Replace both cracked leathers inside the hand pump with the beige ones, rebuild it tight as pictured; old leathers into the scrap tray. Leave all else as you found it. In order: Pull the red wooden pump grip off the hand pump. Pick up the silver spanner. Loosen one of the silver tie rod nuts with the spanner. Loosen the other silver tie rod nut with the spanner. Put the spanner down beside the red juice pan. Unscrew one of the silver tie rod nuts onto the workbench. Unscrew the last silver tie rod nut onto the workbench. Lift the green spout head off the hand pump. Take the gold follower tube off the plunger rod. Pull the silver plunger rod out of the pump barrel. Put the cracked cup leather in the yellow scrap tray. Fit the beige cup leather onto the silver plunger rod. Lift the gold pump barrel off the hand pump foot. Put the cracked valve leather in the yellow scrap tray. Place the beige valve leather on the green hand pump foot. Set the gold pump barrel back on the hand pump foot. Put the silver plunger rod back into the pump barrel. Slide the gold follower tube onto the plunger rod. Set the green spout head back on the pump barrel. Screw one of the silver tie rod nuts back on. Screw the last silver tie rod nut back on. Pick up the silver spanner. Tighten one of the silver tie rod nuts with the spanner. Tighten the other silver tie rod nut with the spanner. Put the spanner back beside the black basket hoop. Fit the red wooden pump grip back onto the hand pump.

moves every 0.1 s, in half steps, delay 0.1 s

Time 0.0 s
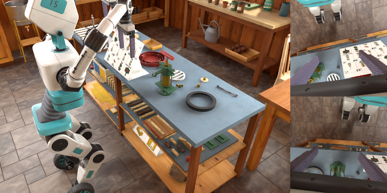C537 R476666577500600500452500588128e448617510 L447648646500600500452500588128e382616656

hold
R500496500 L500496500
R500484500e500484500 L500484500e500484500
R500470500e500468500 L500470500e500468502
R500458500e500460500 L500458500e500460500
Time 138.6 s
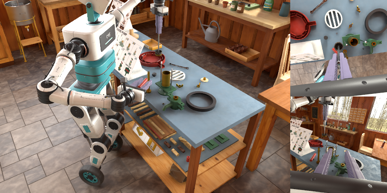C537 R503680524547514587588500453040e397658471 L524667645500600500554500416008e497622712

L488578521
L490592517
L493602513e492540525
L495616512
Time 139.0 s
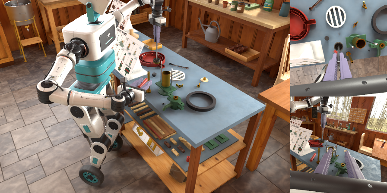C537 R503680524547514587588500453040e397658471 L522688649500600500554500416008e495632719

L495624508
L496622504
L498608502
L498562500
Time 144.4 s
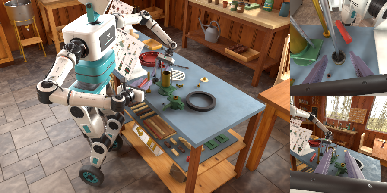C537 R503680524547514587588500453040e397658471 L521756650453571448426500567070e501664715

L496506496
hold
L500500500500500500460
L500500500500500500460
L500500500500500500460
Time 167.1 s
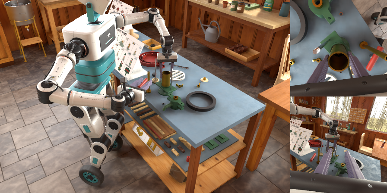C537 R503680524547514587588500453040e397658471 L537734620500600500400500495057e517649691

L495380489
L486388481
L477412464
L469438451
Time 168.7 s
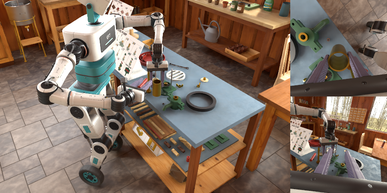C537 R503679524547514587588500453040e397657471 L520740594500600500400500495057e523653666

L500498500
hold
hold
hold
L500516500
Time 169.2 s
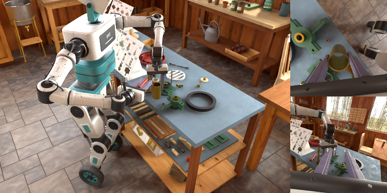C537 R503680524547514587588500453040e397658471 L520741594500600500400500495057e523653666

L500536500
L498534502
L500520500500500500523
hold
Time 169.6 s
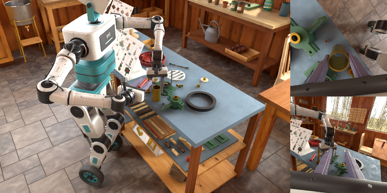C537 R503680524547514587588500453040e397658471 L520748594500600500400500495057e523657665

L500500500
hold
hold
hold
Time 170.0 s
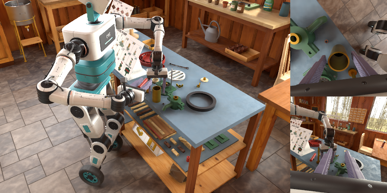C537 R503680524547514587588500453040e397658471 L520748594500600500400500495080e523657665

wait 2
L500454500
L500408500
L502394502
L503400506
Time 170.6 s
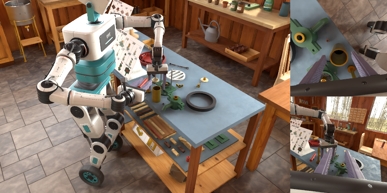C537 R503680524547514587588500453040e397658471 L520735594500600500400500495080e523649668

L511410515
L518422524498504502460
L523438532489518511460
L526450539476532520460
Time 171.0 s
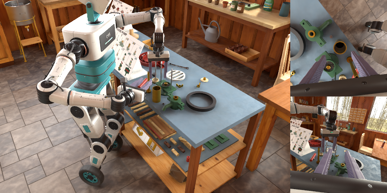C537 R503680524547514587588500453040e397658471 L523716598499600498400499498078e521642677

L534464547463542525466
L541476554457548526500
L543488558452550523500
L543500556446548519500
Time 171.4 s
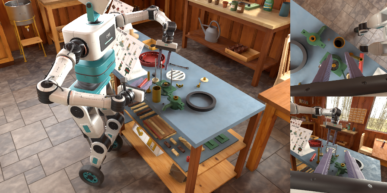C537 R503680525547514587588500453040e397658471 L531708609476593473407486533037e514650697

L537512552442546514500
L532520545445542511500
L528536539463528506500
L525550535484512500500
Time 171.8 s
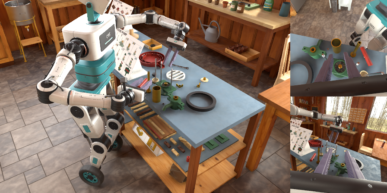C537 R503680525547514587588500453040e397658471 L538711619456575451422496563034e511659702

L519564528496504500500
L516576522
L511588511
L505588507500500498500
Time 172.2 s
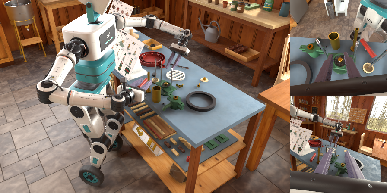C537 R503680524547514587588500453040e397658471 L543727626452570447426500567034e512668699

L502556502e501512492
L500518500e502498498
hold
hold
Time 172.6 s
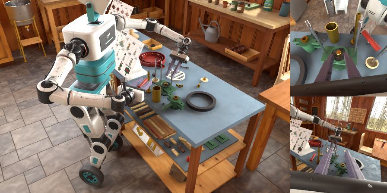C537 R503680524547514587588500453040e397658471 L543736626452570447426500567034e512670697

L482526480
L465550462
L465550462
L476536474
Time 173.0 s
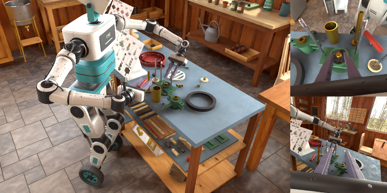C537 R503680524547514587588500453040e397658471 L538743621452571448426500567034e511673697

L487518487
L494504495
hold
L502500500500500500466
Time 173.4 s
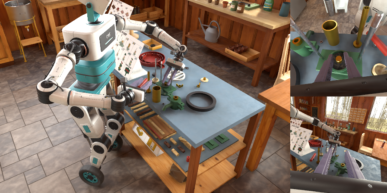C537 R503680524547514587588500453040e397658471 L536747619452571448426500567034e511675696

hold
hold
hold
hold
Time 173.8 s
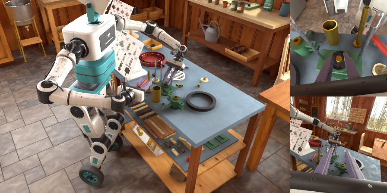C537 R503680524547514587588500453040e397658471 L536747619452571448426500567019e511675696

hold
hold
hold
L500454500
L500406500
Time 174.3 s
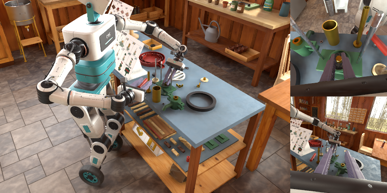C537 R503680524547514587588500453040e397658471 L536743618452570447426500567018e511673697

L500388502
L498390502
L498392504500500502500
L497396508e501458512
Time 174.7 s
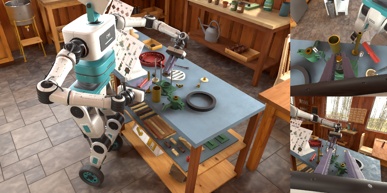C537 R503680524547514587588500453040e397658471 L536721619453571448426500567019e511666702

L499406514e497460514
L498414520
L495424528
L495434534
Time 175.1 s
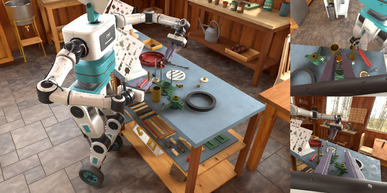C537 R503680524547514587588500453040e397658471 L536699623453571448426500567019e509656706

L494444540
L493452548502498502500
L493464556517488508500
L494474562533474513500
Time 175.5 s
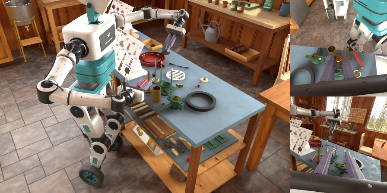C537 R503680524547514587588500453040e397658471 L534689632453571448424498565019e506653710

L493486570545464516500
L492496578551458517500
L492504586551454515500
L491512592551450513500
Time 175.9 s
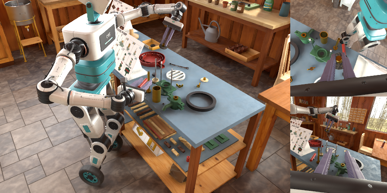C537 R503680524547514587588500453040e397658471 L533687648457582461411470535019e502649715

L491522598551448509500
L488530603550448507500
L487538613548446505500
L488544619548446501500
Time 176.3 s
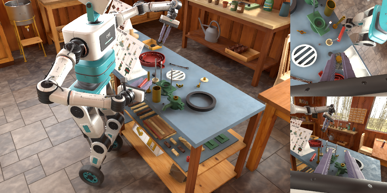C537 R503680524547514587588500453040e397658471 L530693674465591481411461477019e491648725

L488548621546444498500
L488548621545444494500
L488546623543442490500
L488546623541442488500
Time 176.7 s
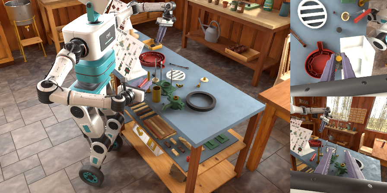C537 R503680524547514587588500453040e397658471 L527704702473596499432480430019e477650733

L488546621540442486500
L490544622540442482500e442510520
Re498506502 L490544624538442478500e440512518
L488544623535442475500e441508512
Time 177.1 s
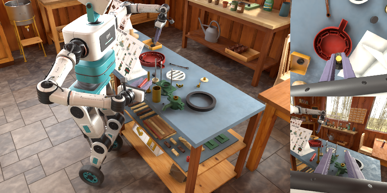C537 R503680524547514587588500453040e397659471 L524714729481597518470512405019e464652738

L490542622533444473500e443502511
L490544622531444469500e447502507
L490544622530444465500e449506505
L490542622530444463500e455506504
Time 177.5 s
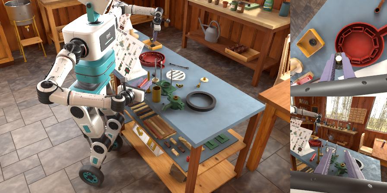C537 R503680524547514587588500453040e397658471 L521723753490594533512534407019e455653739

L490542622528446461500e462502502
L490542622524446458500e468504501
L490542622523448454500e474510499
L492540622523450452500e484510500
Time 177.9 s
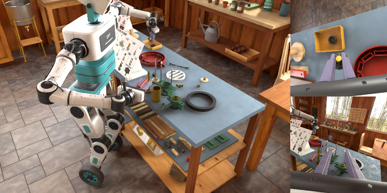C537 R503680524547514587588500453040e397658471 L518734784501586551564539434019e446655740

Re500496500 L492540620519452450500e490514499
L490540620517454447500e496520498
L492540620516454443500e506522497
L493538612515460447500e522532498
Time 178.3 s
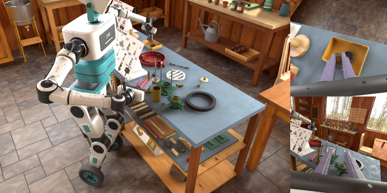C537 R503680525547514587588500453040e397657471 L515743811511575565594513468019e446659740

L497522568509476467500
L502504520
hold
hold
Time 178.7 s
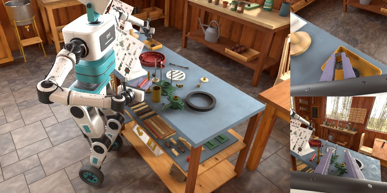C537 R503680524547514587588500453040e397658471 L514746820515571569598500479019e448661739

L502500500
hold
L502500500
hold
L502500500
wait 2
L500510500
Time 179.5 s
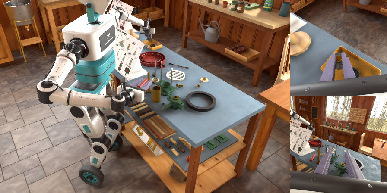C537 R503680524547514587588500453040e397658471 L514746820515571569598500479019e448661739

L500524500
L500528500
L498522502502500498500e526490501
L498522500e553460497
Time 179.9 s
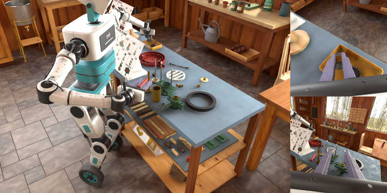C537 R503680525547514587588500453040e397658471 L514751820515570569598500479019e452661739

L496532498e577460491
L496540498498500502511e582480484
L498530498
L498514498
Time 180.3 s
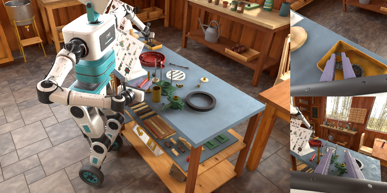C537 R503680524547514587588500453040e397658471 L514758820516570570597500478019e468655737

L498502498
hold
hold
L502456496
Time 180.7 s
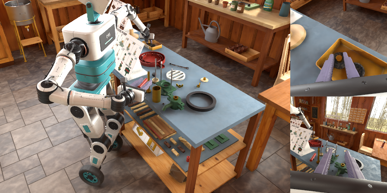C537 R503680524547514587588500453040e397658471 L514758820516570570598500478030e468655736

L505414488498500500504
L513412473498504500500
L531438451498512502500
L550470420496520504500
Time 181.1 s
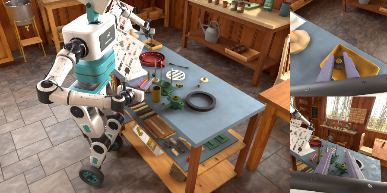C537 R502680524547514587588500453040e397658471 L516743815517571568597500476030e450652740

L558494397496524504500
L563504388496526504500
L568506384494528503500
L568508382494528503500
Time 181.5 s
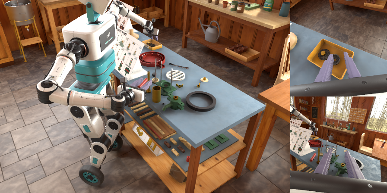C537 R503680524547514587588500453040e397658471 L528741795525574562592501461034e449651740

L564510382496526504500
L566508382496526502500
L566508382496528502500
L564508382496528502500
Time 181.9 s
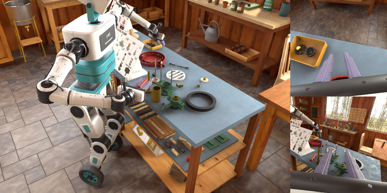C537 R503680524547514587588500453040e397658471 L543743769536577553582502443034e455651739

L566508382496528502500
L566508384496528500500
L564508382498528500500
L564506382498526498500
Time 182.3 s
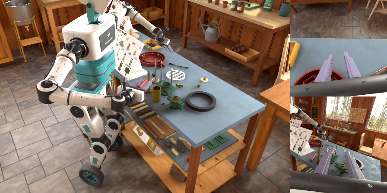C537 R503680524547514587588500453040e397658471 L557745743546578543568501426034e467653737

L566506382498526498500
L564506382500528498500
L564506382500528498500e570508463
L564506382500528496500
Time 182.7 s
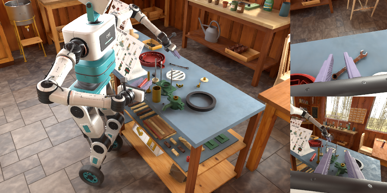C537 R503680525547514587588500453040e397658471 L574747713555578530549500413034e486656728

L566502382501528494500
L562506381500526496500
L564506382501526494500
L564506382501528494500e556512439
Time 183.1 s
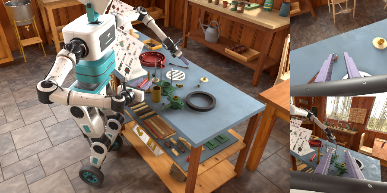C537 R503680525547514587588500453040e397658471 L587747690562576520532499405034e497658720

L562504381501528494500e555508433
L564502382503526492500e549512428
L557504389503524492500e543518428
L535504433501516494500e524510456
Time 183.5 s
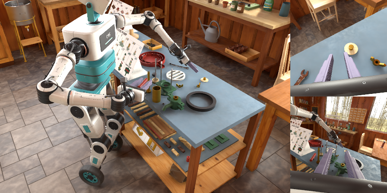C537 R503680524547514587588500453040e397658471 L603749661569572507509500400034e512662700

L510500479e507502487
Le498500504
hold
L506506503
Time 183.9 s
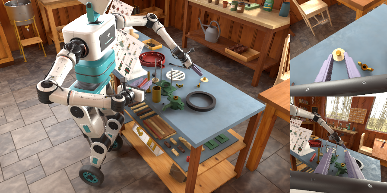C537 R503680525547514587588500453040e397658471 L606749655571571504505500400034e513663699

L528526503
L548548505
L548550503
L536536501
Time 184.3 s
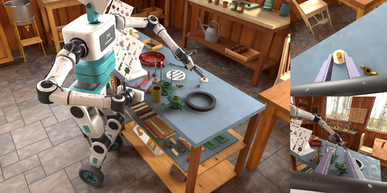C537 R503680525547514587588500453040e397658471 L613756656571571504505500400034e515668691

L518516500
L506504501
hold
L500500500500500500466
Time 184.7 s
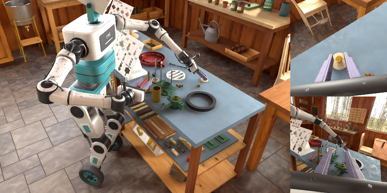C537 R503680524547514587588500453040e397658471 L617759656571571503505500400034e516670688

L500500500
hold
hold
hold
hold
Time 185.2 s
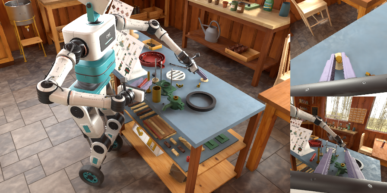C537 R503680524547514587588500453040e397658471 L617759656571571503505500400019e516670688

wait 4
L498502500
hold
hold
hold
L494464497
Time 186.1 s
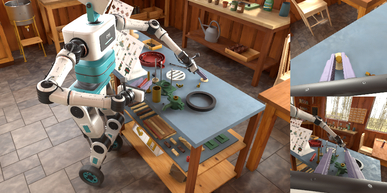C537 R503680524547514587588500453040e397658471 L616759656571571503505500400019e516670688

L484430494502504502500
L470428483509522513500e499434534
L450452473518544526500
L431474463521560532500
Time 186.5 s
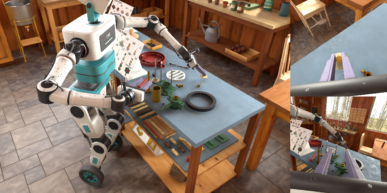C537 R503680525547514587588500453040e397658471 L612749654568573501498503400019e515662694

L418488460519570532500
L412494457515576530500
L408498455511578529500
L406498453505580527500
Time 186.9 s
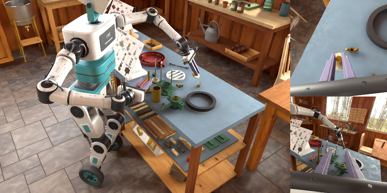C537 R503680525547514587588500453040e397658471 L593745645541589482442510419019e513652701

L406494453500584522500
L406494455494584520500
L406494455488582517500
L406492457483582514500
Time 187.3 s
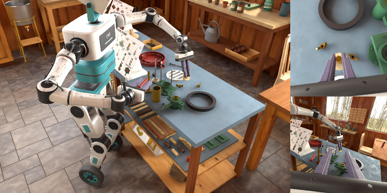C537 R503680525547514587588500453040e397658471 L572745635509593465405497469019e511656703

L406492457477582512500
L406490457471580511500
L406490459465578509500
L406490459459574506500
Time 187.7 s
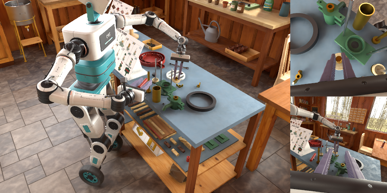C537 R503680524547514587588500453040e397658471 L551743625475584452405490531019e512662700

L411488461457568506500e506530476
L444492476472542503500
L481496492490514501500
hold
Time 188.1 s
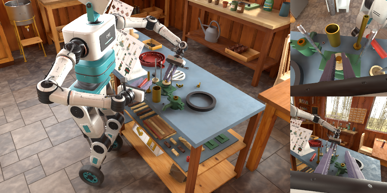C537 R503680524547514587588500453040e397658471 L536741619453571447425500567019e513667697

hold
L500518500500502500500
L498532500
L500530500
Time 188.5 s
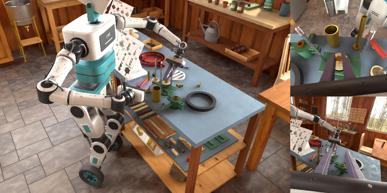C537 R503680524547514587588500453040e397658471 L536743618452570448426500568019e513669696

L502520500500498500511
L500512500
hold
hold
